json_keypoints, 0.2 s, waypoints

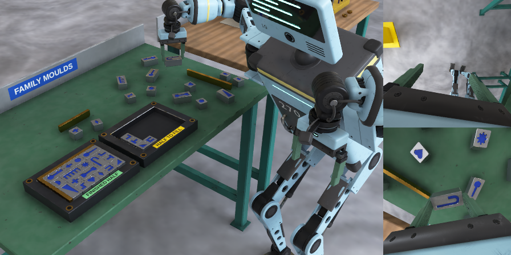R 181 -660 102, 0 0 -100, 92 -39 0, 72. L 443 315 275, 0 0 -100, 0 -100 0, 110. Base. Camera 1200 830 997, -49 -66 -57, -80 60 0
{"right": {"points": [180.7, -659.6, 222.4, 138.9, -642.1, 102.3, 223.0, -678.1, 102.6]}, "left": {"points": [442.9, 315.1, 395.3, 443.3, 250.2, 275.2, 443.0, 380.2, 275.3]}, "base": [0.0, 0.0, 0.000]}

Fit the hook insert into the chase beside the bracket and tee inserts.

{"right": {"points": [319.9, -545.8, 227.0, 289.4, -519.4, 106.9, 350.8, -573.0, 107.1]}, "left": {"points": [442.8, 315.6, 395.1, 443.3, 250.6, 275.1, 443.0, 380.6, 275.1]}, "base": [0.0, -0.1, 0.000]}
